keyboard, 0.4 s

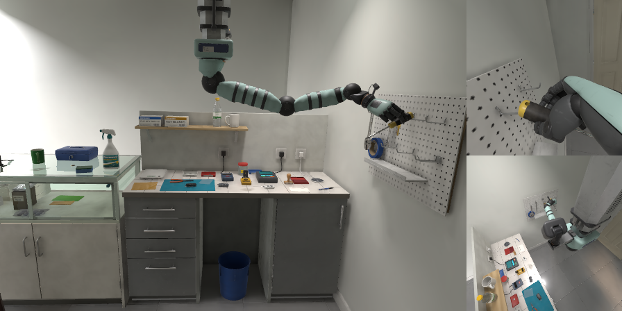R 703 112 1255, 77 63 -10, -4 -11 -99, 26, tips 15 25 124, 22 67 125, 5 66 125, -12 43 56, -28 40 51. Base. Camera 1514, 1 22 98, 100 -3 0

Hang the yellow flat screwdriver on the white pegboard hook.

> d3 f6 w1 l3 x15
